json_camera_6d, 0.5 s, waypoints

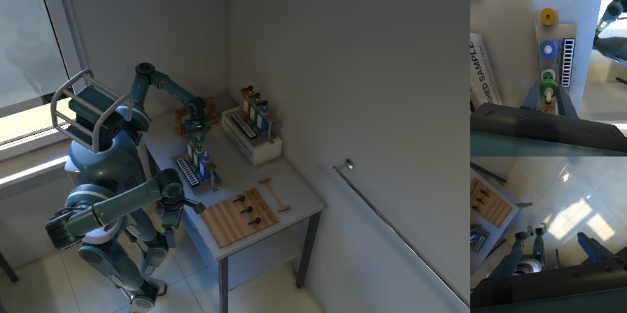R -178 215 1349, -1 69 72, -11 72 -69, 110. L -168 -76 2068, -1 69 72, -96 19 -20, 32. Base. Camera 1640, 1 -69 -72
{"right": {"position": [-0.178, 0.215, 1.349], "rotation": [0.994, 0.084, -0.068, -0.108, 0.716, -0.690], "gripper": 0.110}, "left": {"position": [-0.168, -0.076, 2.068], "rotation": [0.279, 0.698, -0.660, -0.960, 0.192, -0.203], "gripper": 0.032}, "base": [0.000, 0.000, 0.000]}

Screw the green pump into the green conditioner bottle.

{"right": {"position": [-0.178, 0.215, 1.349], "rotation": [0.994, 0.085, -0.068, -0.108, 0.716, -0.690], "gripper": 0.110}, "left": {"position": [-0.168, -0.059, 2.085], "rotation": [0.279, 0.697, -0.661, -0.960, 0.195, -0.200], "gripper": 0.021}, "base": [0.000, 0.000, 0.000]}
